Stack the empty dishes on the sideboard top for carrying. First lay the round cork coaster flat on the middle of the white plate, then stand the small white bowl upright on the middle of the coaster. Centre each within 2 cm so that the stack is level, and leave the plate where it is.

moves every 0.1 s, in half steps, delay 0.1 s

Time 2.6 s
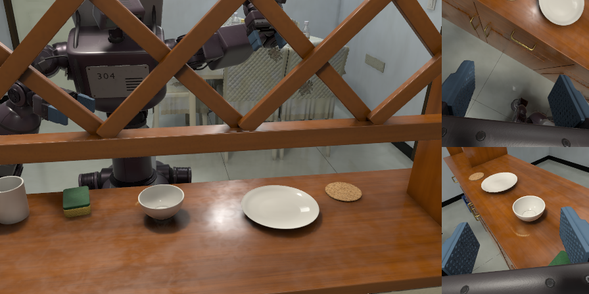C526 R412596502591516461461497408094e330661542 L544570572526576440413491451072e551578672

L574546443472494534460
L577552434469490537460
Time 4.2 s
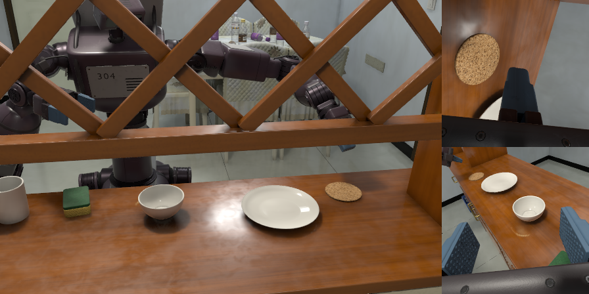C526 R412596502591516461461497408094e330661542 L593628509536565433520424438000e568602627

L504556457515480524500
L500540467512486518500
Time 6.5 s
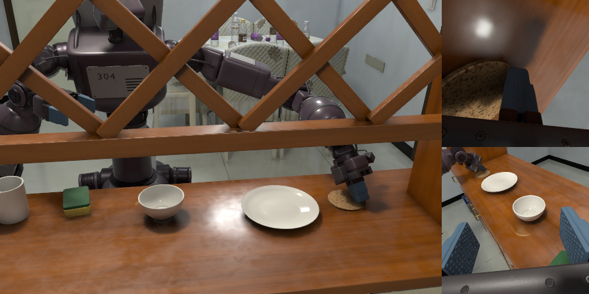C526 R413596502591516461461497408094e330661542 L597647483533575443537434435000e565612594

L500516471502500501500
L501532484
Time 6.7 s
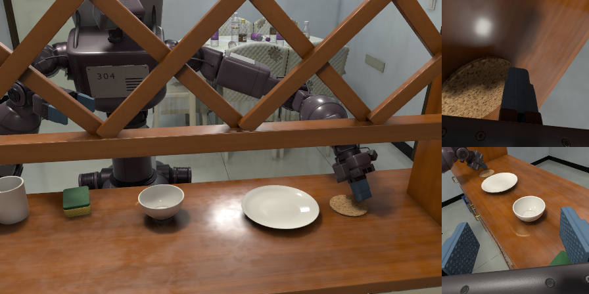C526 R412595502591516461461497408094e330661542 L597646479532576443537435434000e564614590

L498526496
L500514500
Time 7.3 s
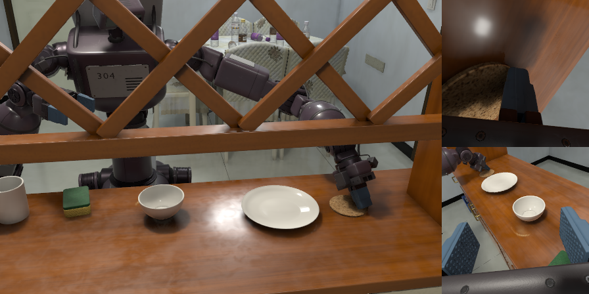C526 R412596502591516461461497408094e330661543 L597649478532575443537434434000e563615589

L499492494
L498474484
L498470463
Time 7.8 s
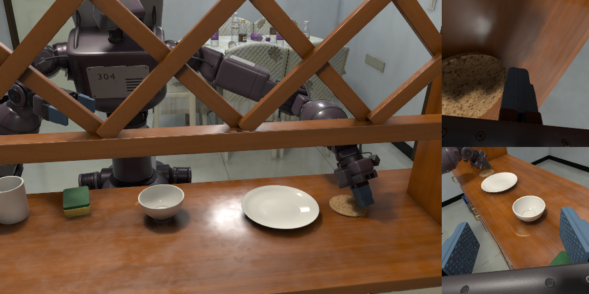C526 R412595502591516461461497408094e330661542 L597645473532576443538435434000e561614582

L499534476
L499530490
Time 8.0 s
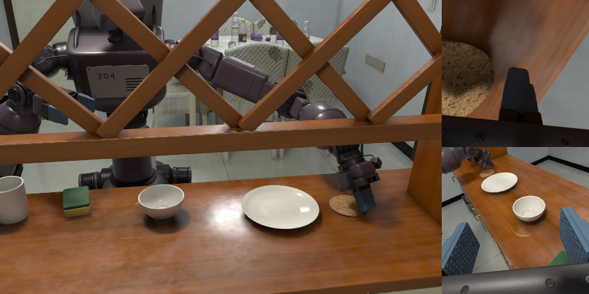C526 R413596502591516461461497408094e330661542 L596648469533576444538435434000e560616578

L499516497
L500510500
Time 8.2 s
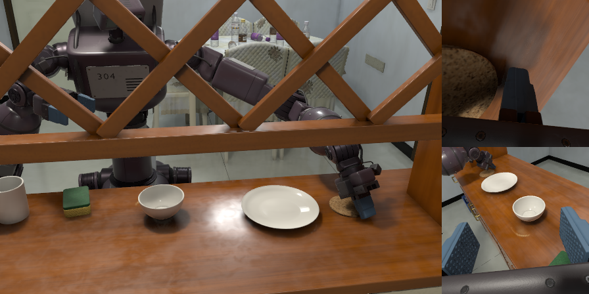C526 R412595502591516461461497408094e330661542 L596650468533576444538435434000e559617578

hold
hold
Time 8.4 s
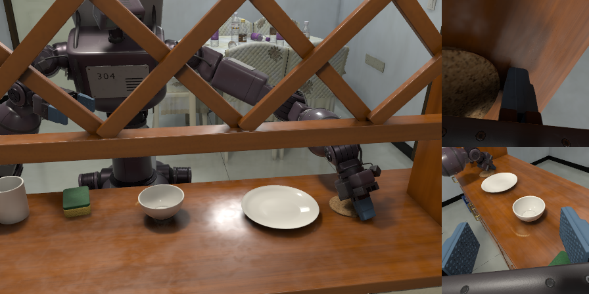C526 R412595502591516461461497408094e330661542 L596651468533576444538435434000e559617578

L492504516
L482504531
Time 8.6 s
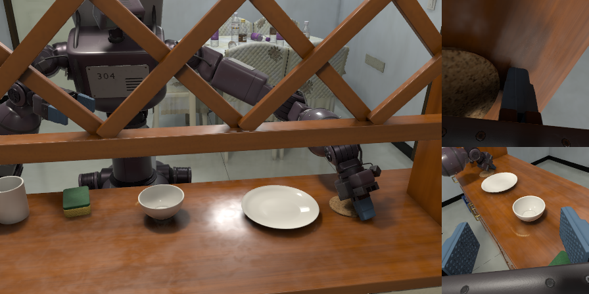C526 R412596502591516461461497408094e330661542 L596651469533576444538435434000e560617579

L474504547
L470506557
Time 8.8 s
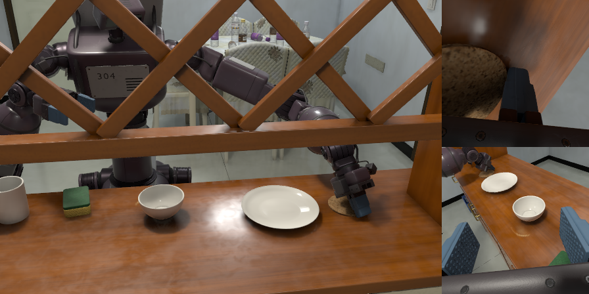C526 R412596502591516461461497408094e330661542 L593651474533576444538435434000e561617585

L466506562
L464506565
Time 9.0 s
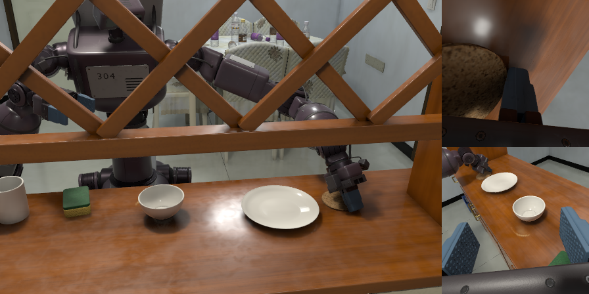C526 R412596502591516461461497408094e330661542 L590651480533575443537434435000e564616592

L461506566e512492568
L461508566
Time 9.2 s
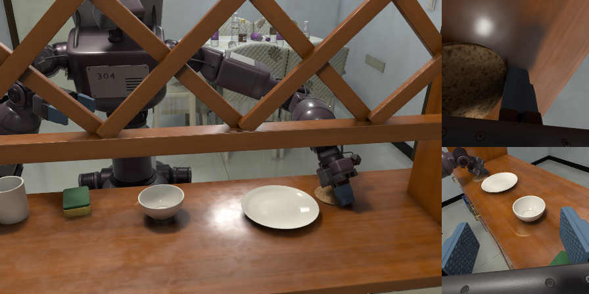C526 R412596502591516461461497408094e330661543 L586650487533575443537434435000e565615600

L463508567
L464508565
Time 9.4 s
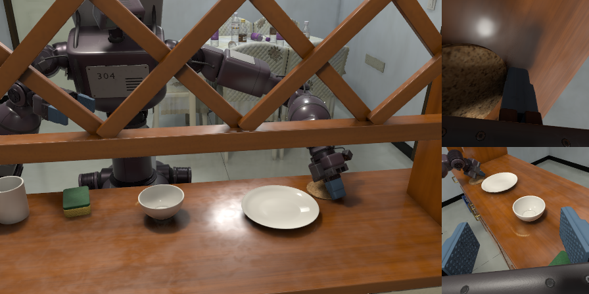C526 R412596502591516461461497408094e330661543 L582650494534575443537434435000e566613607

L465508563
L467508557
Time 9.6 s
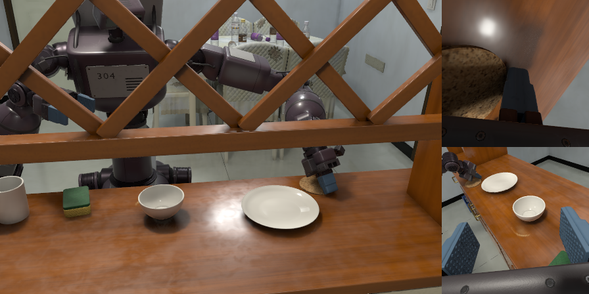C526 R412596502591516461461497408094e330661543 L578650500534575443537434435000e567611613

L474510547
L481508536
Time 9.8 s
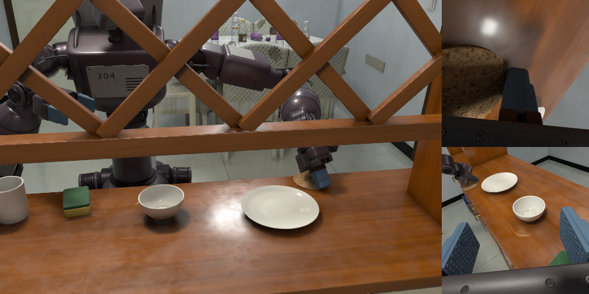C526 R412596502591516461461497408094e330661543 L575650505534575443537434435000e567609618

L490498519
L496486509
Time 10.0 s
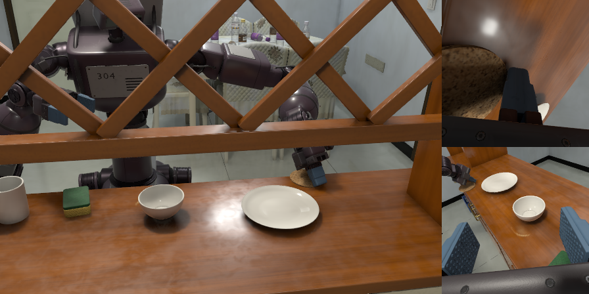C526 R412596502591516461461497408094e330661543 L574650508533576444537435434000e567608620

L493476517496502499500e499492523
L485476538488504497500e492502555
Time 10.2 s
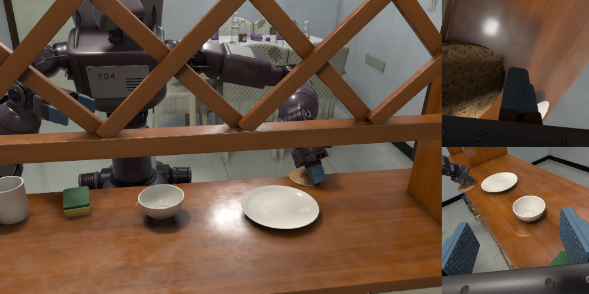C526 R413596502591516461461497408094e330661542 L573647509533575443537434435000e567607622

L477482557475508491500e479526587
L474486562464512486500e460552611
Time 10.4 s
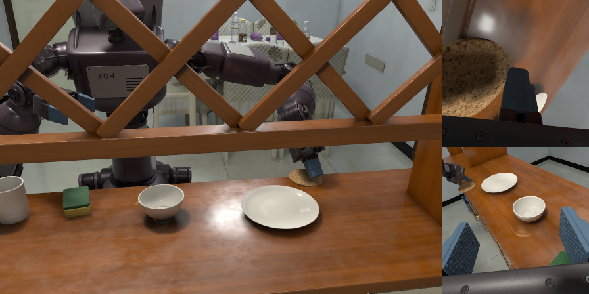C526 R412595502591516461461497408094e330661542 L571645515534569435533427440000e565609631

L472490563458514484500e441574619
L472492563454514482500e426578616
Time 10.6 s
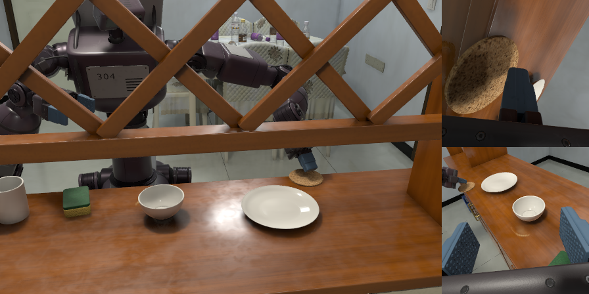C526 R412595502591516461461497408094e330661542 L568644522534556424526417451000e559617644

L474500562454514479500e409586605
L474508557456514480540e396590592
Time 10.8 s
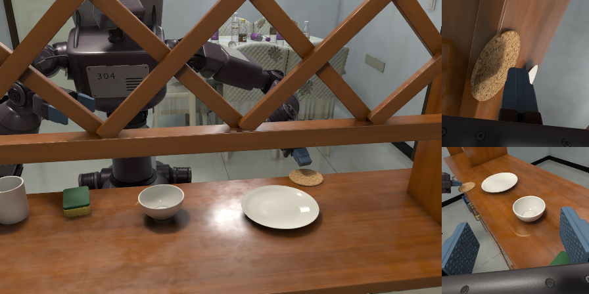C526 R412595502591516461461497408094e330661542 L565644529533539414517408464000e550626656

L478516548459514482540
L484522535462512485540
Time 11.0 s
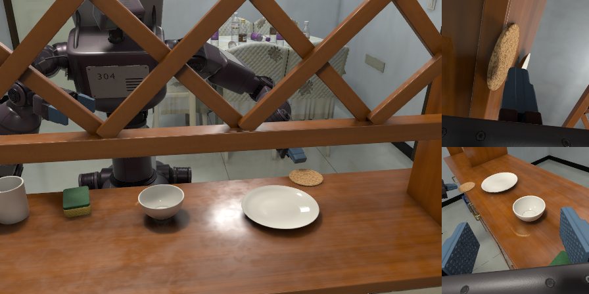C526 R412596502591516461461497408094e330661542 L563645535531523408509403478000e539634664

L490526519467510488540
L493528510477508492540
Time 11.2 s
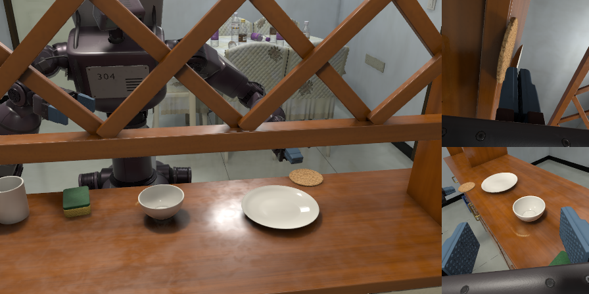C526 R412595502591516461461497408094e330661542 L562648537528510405504401490016e530642666

L496518502489504495528
hold
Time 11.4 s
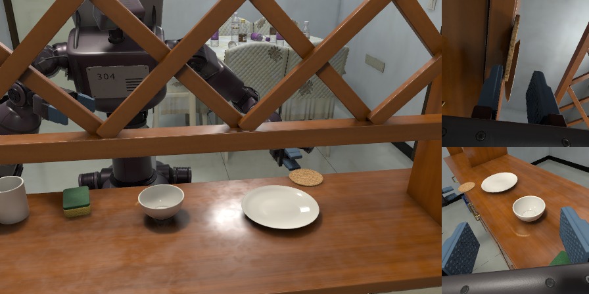C526 R412596502591516461461497408094e330661542 L562650538527505404501400495044e527645666

L500500500
L502502501500500500500
hold
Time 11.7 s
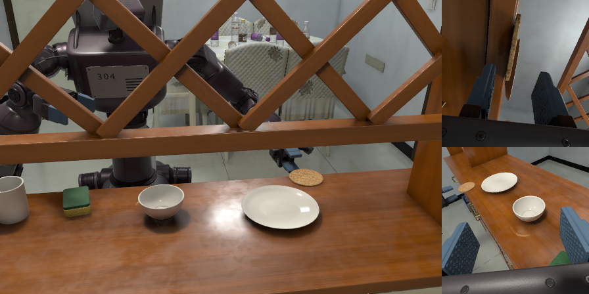C526 R412595502591516461461497408094e330661542 L561650538527505404501400495044e527645666

hold
hold
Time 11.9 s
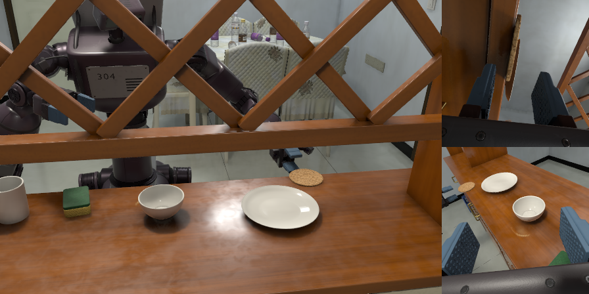C526 R412596502591516461461497408094e330661542 L562650538527504404501400496044e527645666

L504500479
L510500459
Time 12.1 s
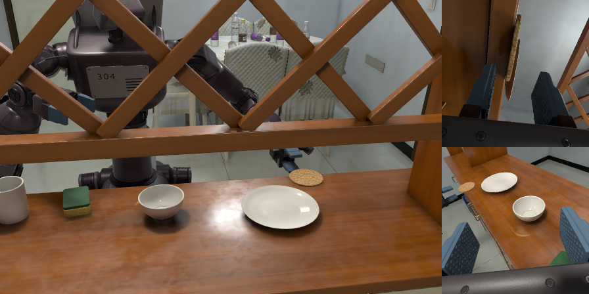C526 R412595502591516461461497408094e330661542 L562650536527504404501400496044e528646664

L511502454
L510502463498500499490
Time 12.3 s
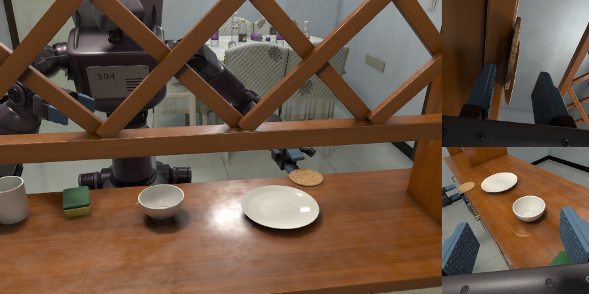C526 R413596502591516461461497408094e330661542 L563650531527504404501400496044e530647660

L505500477
L502502489500500500460
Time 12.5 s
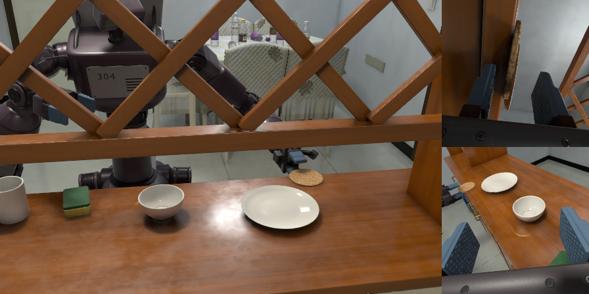C526 R412596502591516461461497408094e330661542 L564650528527503404501400497042e531648657

L499502497502500501460
L501500498500500500473
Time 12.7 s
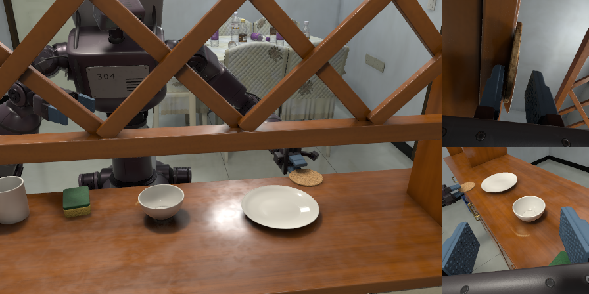C526 R412596502591516461461497408094e330661542 L564650528527504404501400496013e531648657

hold
hold
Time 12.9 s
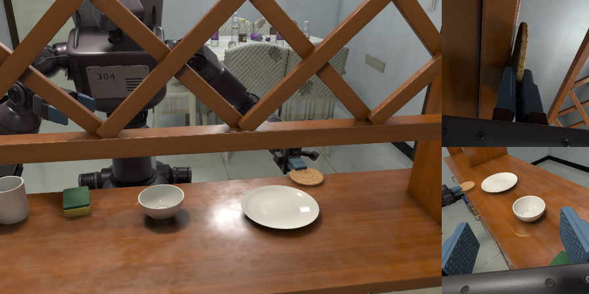C526 R412596502591516461461497408094e330661542 L564650527527504404501400496005e531649656

hold
L496478492502500501500
L491456482505500503500
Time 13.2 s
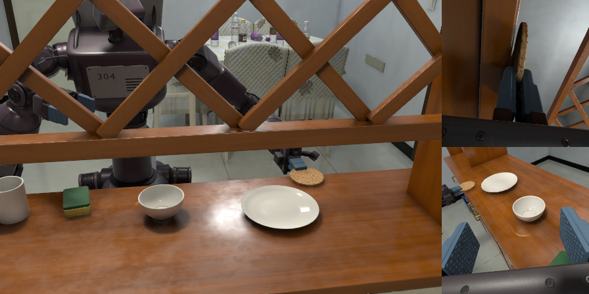C526 R412596502591516461461497408094e330661542 L564650527527504404501400496005e532648656

L483440460516498505500
L474440442528496509500
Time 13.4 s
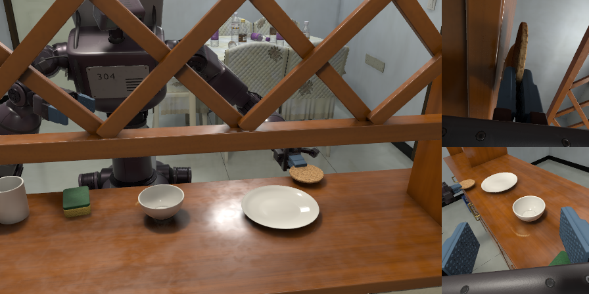C526 R412595502591516461461497408094e330661542 L563644525527507404503400493005e539644653

L464446424533494512500e590442411
L458454415536494512500e582448384
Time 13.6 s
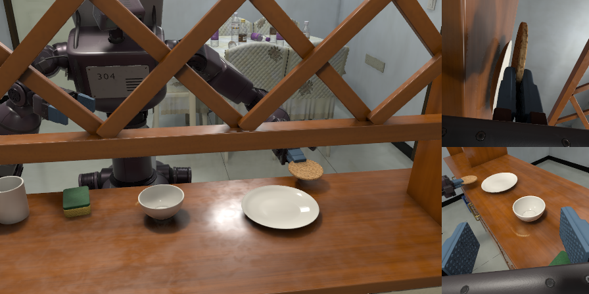C526 R412596502591516461461497408094e330661542 L560637517528519406506402482005e549637644

L455464413536494512500e572448370
L455476413536494512500
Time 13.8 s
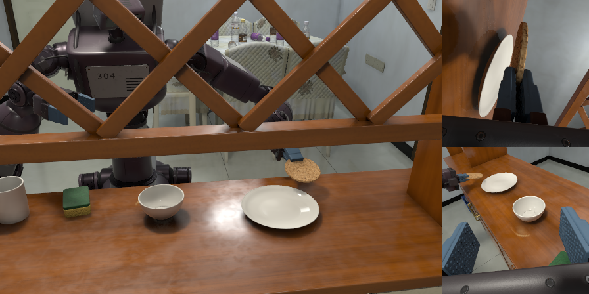C526 R412595502591516461461497408094e330661542 L554632507529532410511405470005e556632630

L458488415534494510500e546442362
L460496419531494511500e527452369
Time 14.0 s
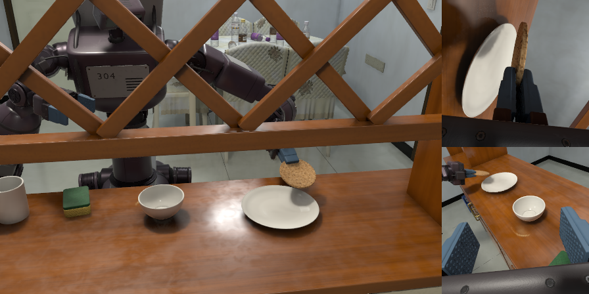C526 R413596502591516461461497408094e330661542 L549630498529545416516411458005e561626615

L464506428529494510500e505476383
L467516437523496508500e490500400
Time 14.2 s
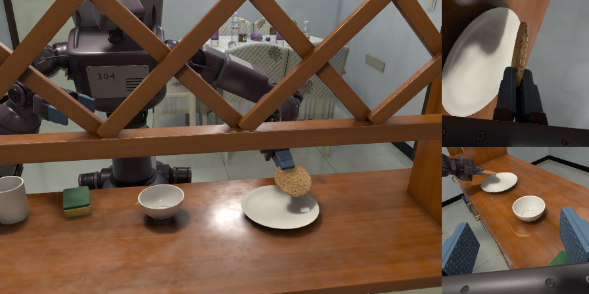C526 R412596502591516461461497408094e330661543 L545631489529556422521417448005e562623601

L473524451517498507500
L483528467
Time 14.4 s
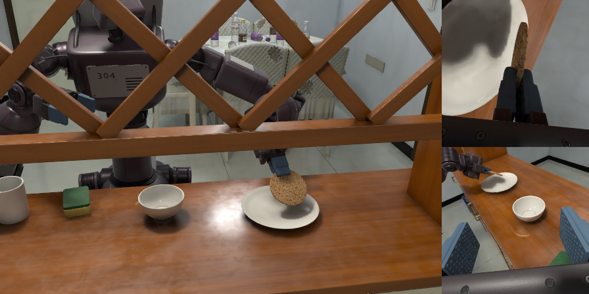C526 R412596502591516461461497408094e330661542 L542633483529563428524422442005e561624593

L491516485
L495508497
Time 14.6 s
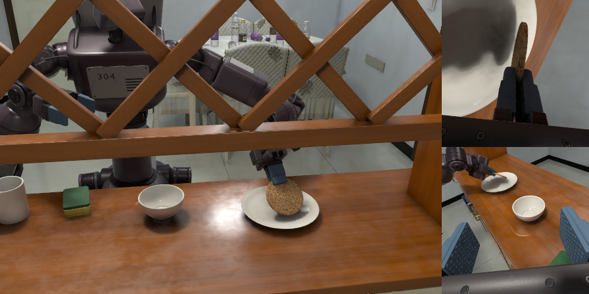C526 R412596502591516461461497408094e330661542 L540636480528565429525424440005e559625591

L498504499500500500540
L500506500500500500540
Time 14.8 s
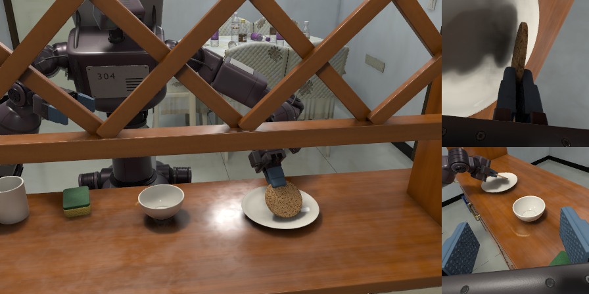C526 R412595502591516461461497408094e330661542 L540636479528565429524424440005e559626591

L501504503500500500540
L501504503500500500540
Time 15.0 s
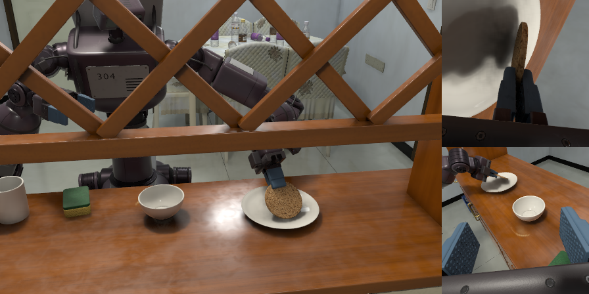C526 R412596502591516461461497408094e330661542 L540637479528565429524424440005e559626591

L500506500500500500540
L500508500500500500540
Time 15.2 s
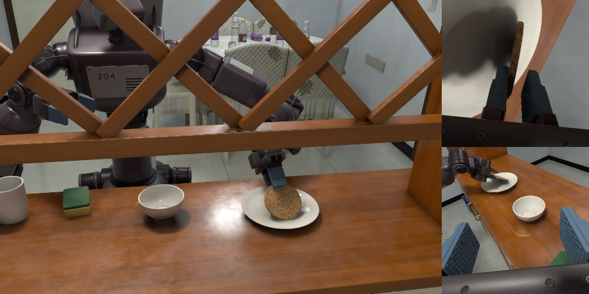C526 R412596502591516461461497408094e330661542 L540637480528565429524424440033e559626591

L499506504500500500540
L497502508500500500540
